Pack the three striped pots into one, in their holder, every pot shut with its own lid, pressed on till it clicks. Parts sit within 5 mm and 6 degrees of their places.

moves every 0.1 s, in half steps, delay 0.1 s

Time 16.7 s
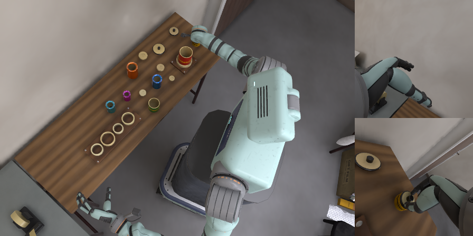C570 R556848489500600500534500594013t513521604i513557605m505537562e604790418 L451764274465528589590537523080t513510603i518411604m503411605e552789221

R502498501t500504500i500496500
R504498500
hold
Rt500503500i500496500
Rt500503500i500496500
Ri500496500
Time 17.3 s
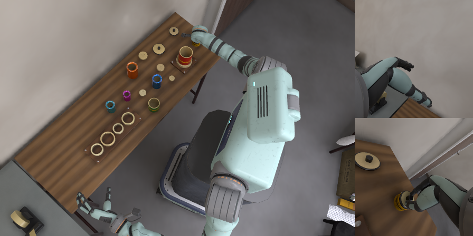C570 R557848489500600500534500594006t513526604i513552605m505537562e604790418 L451764274465528589590537523080t513510603i518411604m503411605e552789221

Rt499499500i500495500
R500494500t500501500i500498499
R498472499t500506499i501494498m500500499
R496446499t501511497i501493497m500500497
R497422497498494499500t501510497
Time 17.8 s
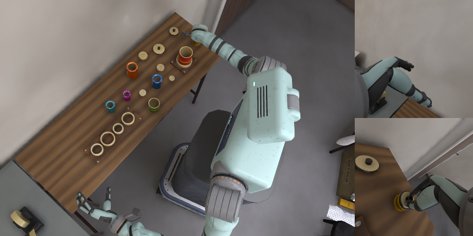C570 R556842489500600500534500594004t513527604i513550605m505537561e605790418 L451764274465528589590537523080t513510603i518411604m503411605e552789221

R496406492498486499500t501510497i501492497m500500497
R490398486500480500500m500500497e519494505
R481398478500474500500t501508498e514492509
R463412463500470500500m500500497e499498504
R445430447500470500500e482504497
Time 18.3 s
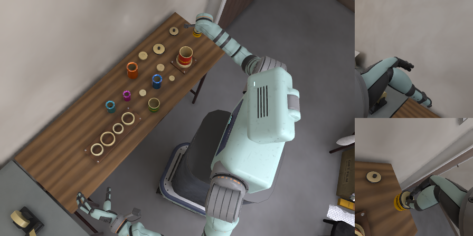C570 R551816484500600500514500599003t513527604i513550605m505537557e608789419 L451764274465528589590537523080t513510603i518411604m503411605e552789221

R430456435500470500500e471508491
R422478430498472499500m500500498e464512489
R421492426498474499500e461512485
R423496422500474500500e462512482
R428496419500474500500m500501498e465512478
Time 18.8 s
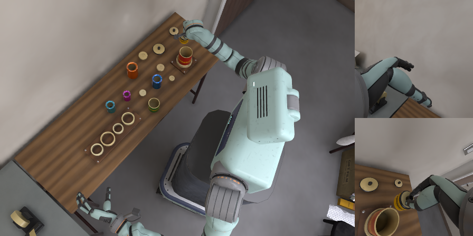C570 R531810464500600500487500599004t513527604i513550605m505537554e599792415 L451764274465528589590537523080t513510603i518411604m503411605e552789221

R434498415499474502500e468512477
R439498411497474501500e471512476
R445496409497474501500
R452496407499474502500
R457498403500474500500e479510471
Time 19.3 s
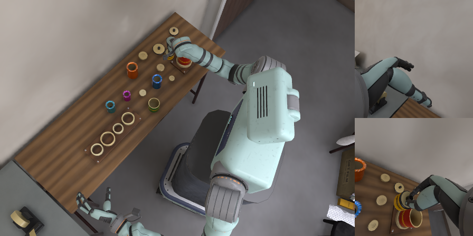C570 R514810439500600500463500593004t513527604i513550605m505538553e591796407 L451764273465528589590537523080t513510603i518411604m503411605e552789221

R463498399498474499500e481510471
R470498399497474501500
R475496397499474502500
R477498395500474500500e484510464
R477504397498474499500e485506473
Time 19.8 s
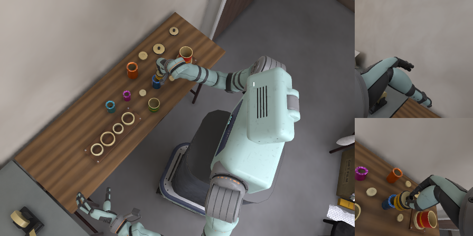C570 R505810410500600501441500581004t513527604i513550605m505538553e586799398 L451764273465528589590537523080t513510603i518411604m503411605e552789221

R477514402497474501500e488502481
R479540419497472501500e500498504
R484562441498472499500e510494525
R493562467498478499500e511492532
R497552490497486501500
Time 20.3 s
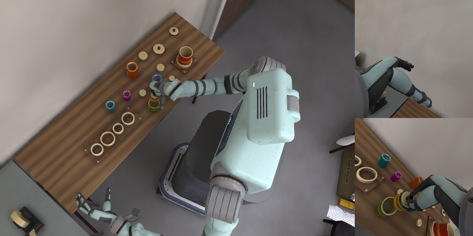C570 R500822390501600500423500564004t513527604i513550605m505538553e586798400 L451764273465528589590537523080t513510603i518411604m503411605e552789221

R500530500
hold
R502498501500498500500
Rt501509497i501492498
R501498503
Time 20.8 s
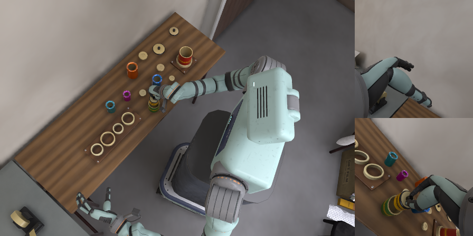C570 R500826390500600500421500561004t513527604i513550605m505538553e587797402 L451764273465528589590537523080t513510603i518411604m503411605e552789221

hold
hold
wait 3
R504498501
hold
hold
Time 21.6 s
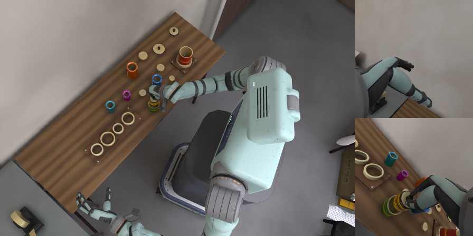C570 R500826390500600500421500562004t513528604i513551605m505538553e587797402 L451764273465528589590537523080t513510603i518411604m503411605e552789221

hold
R504508500500500504500
R507520498504500508500
R506522500504500508500
R504522500
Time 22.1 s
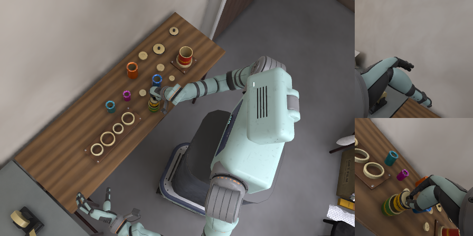C570 R501830390496600502421496561004t513528604i513551605m505538553e590797403 L451764273465528589590537523080t513510603i518411604m503411605e552789221

R504524501
R501526503
R502534501
R502542501e499498508
R502540501e497498507
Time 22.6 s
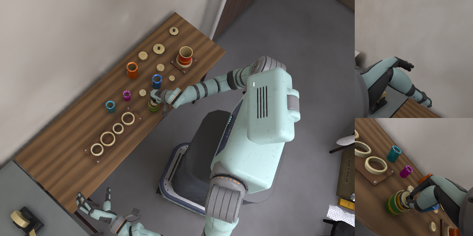C570 R501840390496600502421495562004t513528604i513551605m505538553e590797404 L451764273465528589590537523080t513510603i518411604m503411605e552789221

R500532500e497498501
R500524500e498498499
R502516501e498500499
hold
R502500501
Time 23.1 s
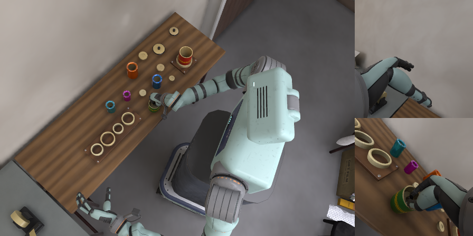C570 R501846390496600502421495562003t513528604i513551605m505538553e590797404 L451764273465528589590537523080t513510603i518411604m503411605e552789221

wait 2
R502498501t501504499i501495499
R502494501t500501500i500499500
R502492501t500499500i500501500
R502488501t500498500i500501500
R502482501t500498500i500502500
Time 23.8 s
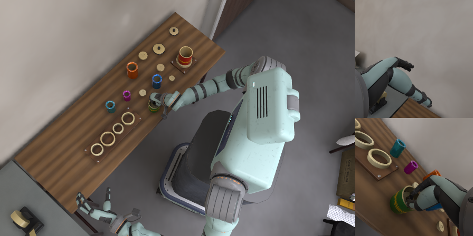C570 R501845390496600502421496561006t513527604i513552606m505538553e590797404 L451764273465528589590537523080t513510603i518411604m503411605e552789221

R502474501t500497500i500503500
R502462501
R501452503i500503499m500498503
R499456502m500499503e496500500
R500466500m500499507e495498502
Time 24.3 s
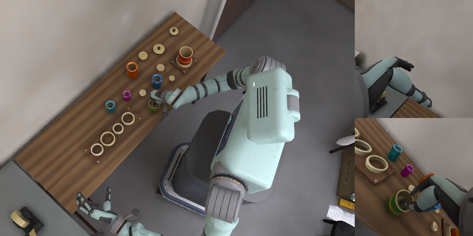C570 R501836390495600501421496561010t513524604i513555605m505537554e590797404 L451764273465528589590537523080t513510603i518411604m503411605e552789221

R502478501t500499500m500499506
R502490501m500500505
hold
Rm500500502
Rm500500502
hold
R502494505500502500500
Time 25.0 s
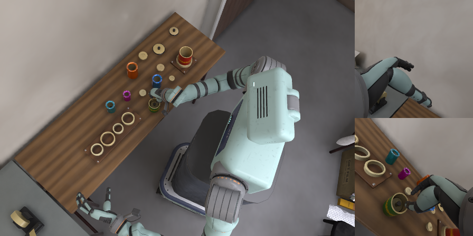C570 R501833390496600502421496562011t513523604i513557605m506536562e590797404 L451764273465528589590537523080t513510603i518411604m503411605e552789221

R508484524499508504500
R517472547497516507500
R523468575496524509500
R530472597496530511500e541490528
R532482604495532513500e543486533
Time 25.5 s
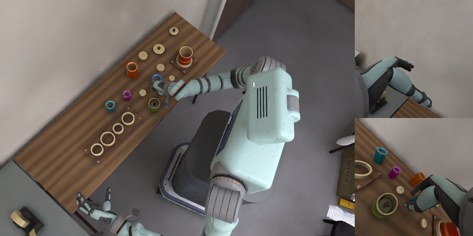C570 R504827402490599500431493572011t513523604i513557605m506536562e597796408 L451764273465528589590537523080t513510603i518411604m503411605e552789221

R533490606497532514500e544486529
R533496606497532514500e541484526
R531498606495532513500e537484522
R531498606495530513500e531484520
R533498606498530512500e527484519
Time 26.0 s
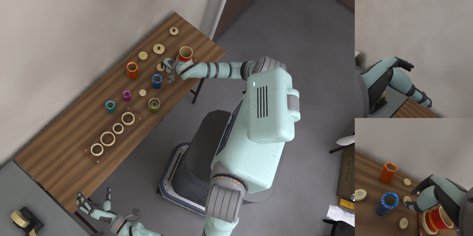C570 R512826432477597500457490590011t513523604i513557605m506536563e608791415 L451764273465528589590537523080t513510603i518411604m503411605e552789221

R533500604498532512500e521486518
R531500606495532513500e515486516
R531498606495530513500e511486517
R532498604497532514500e504486517
R532504604498532512500
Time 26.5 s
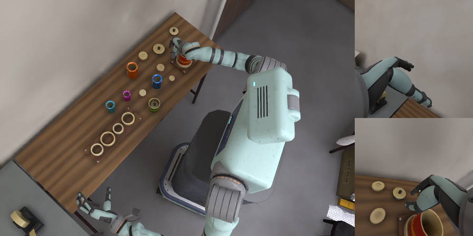C570 R521826462466594504487491599011t513523604i513557605m506536563e612787420 L451764273465528589590537523080t513510603i518411604m503411605e552789221

R532510604498532512500
R530520601495532513500
R528532596495532513500e475494514
R526546589497532514500e465496513
R524554579498530512500e456498509
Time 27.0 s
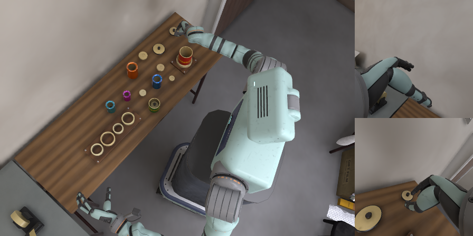C570 R528831487457590510515496599011t513523604i513557605m506536563e608785424 L451764274465528589590537523080t513510603i518411604m503411605e552789221

R519548563496524509500e454496508
R514534544498518506500e461496507
R505518521501510503500e477498504
R500504504e491500501
hold
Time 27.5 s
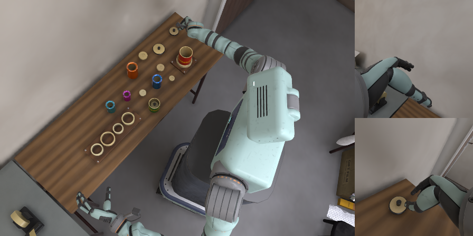C570 R532843503453587517534500594011t513523604i513557605m506536563e598784426 L451764274465528589590537523080t513510603i518411604m503411605e552789221

R501496498500500500500
hold
hold
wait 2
R499496497
hold
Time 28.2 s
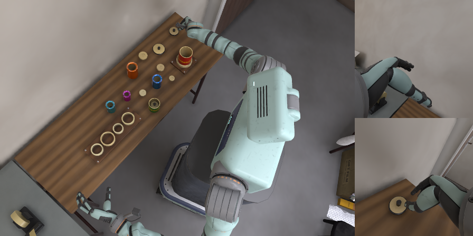C570 R532842503453587517534500594011t513523604i513557605m506536563e598784426 L451764274465528589590537523080t513510603i518411604m503411605e552789221

R501498498
R501498498
hold
R498500499t500498500i500501500
R485512505
R472526511
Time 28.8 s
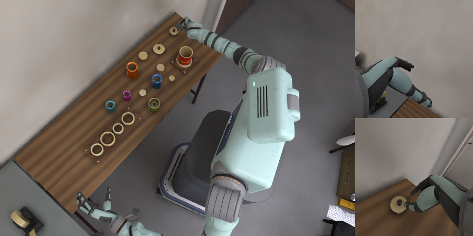C570 R530844503453587517534500594012t512522604i513557605m506536563e595784426 L451764274465528589590537523080t513510603i518411604m503411605e552789221

R471532508
R478534507
R489530502
R498522499
R503512499
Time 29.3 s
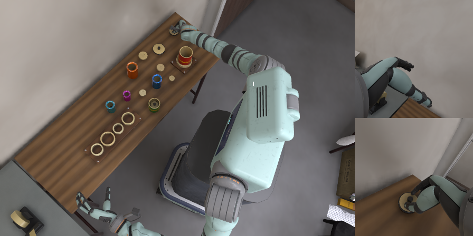C570 R525853505453587517534500594013t512521604i513558605m506536563e582782426 L451764274465528589590537523080t513510603i518411604m503411605e552789221

hold
hold
Rt500500501
R502498501
hold
hold
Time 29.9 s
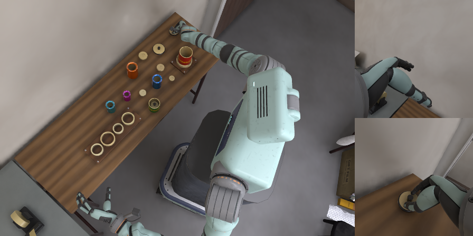C570 R526854505453587517534500594013t513521605i513558605m506536563e581781426 L451764273465528589590537523080t513510603i518411604m503411605e552789221

hold
Rt499506500i499497501
hold
R502500501t499507499i500496500
Rt500506499i501493499
Rt500506500i501492500
Rt499500500
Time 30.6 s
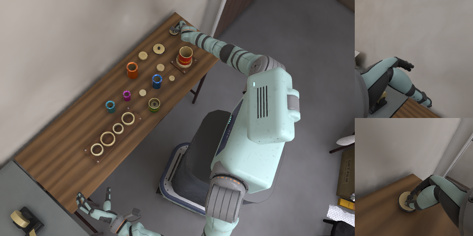C570 R526854505453587517534500594005t513527605i513553605m506536563e581781426 L451764273465528589590537523080t513510603i518411604m503411605e552789221

Rt499502499i500498499
Rt500506497i501495497m500500498
Rt500511496i501492496m500500497
hold
R501484498t500509497m500500497
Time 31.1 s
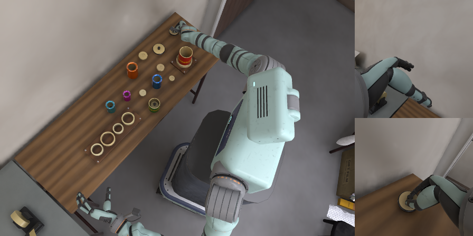C570 R526854505453587517534500594003t513528604i513551605m506536561e581781426 L451764273465528589590537523080t513510603i518411604m503411605e552789221

R501460498m500500497
R497438486500494500500t501506499i501494499
R494424464500486500500t501505499i501495499m500500497e576514496
R490422441499478502500e581510494
R486426424499472502500t500507498i501493498m500500498e576506492
